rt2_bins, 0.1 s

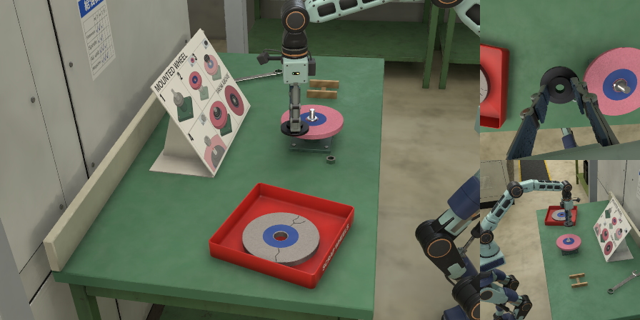R 638 -76 157, 0 0 -100, -19 -98 0, 43. Base. Camera 981 1288 935, -12 -83 -54, -98 17 -5

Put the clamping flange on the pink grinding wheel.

0 117 110 130 128 128 153 194 128 128 128
